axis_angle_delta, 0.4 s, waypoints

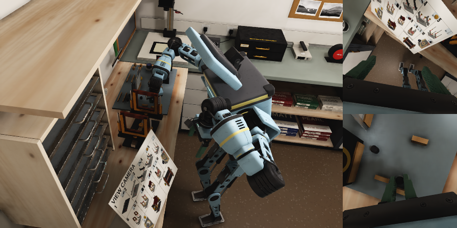R 392 -383 51, 6 -36 -93, -99 -17 0, 18. L 317 289 353, 26 0 -97, 0 -100 0, 110. Base. Camera 592 953 1175, -18 -71 -68, -98 22 3

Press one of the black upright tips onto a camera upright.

right position: 0.0 0.0 15.2; rotation: -0.57 0.79 -0.21 0.1; gripper: 0.0
left position: 0.0 0.0 0.0
base: 0.0 0.0 0.0
